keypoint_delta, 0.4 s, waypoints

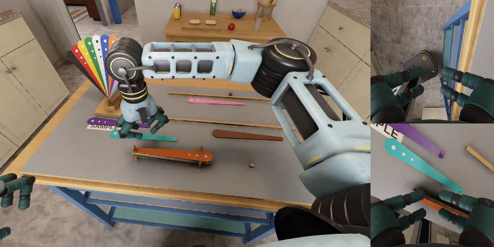R -115 380 311, 0 100 -1, 90 0 44, 21, tips 19 -19 109, 19 19 109, -19 19 109, -19 -18 109. L -339 371 84, 0 100 0, 13 0 99, 28, tips 19 22 109, 19 -22 109, -19 -22 109, -19 22 109. Head -24 48. Camera 459, 0 74 67, 100 0 0

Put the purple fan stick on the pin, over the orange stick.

R470500529495500537505500466t500501500i500501500m500500500r500499500 L500500500501500503498500495t500500500i500500500m500500500r500500500
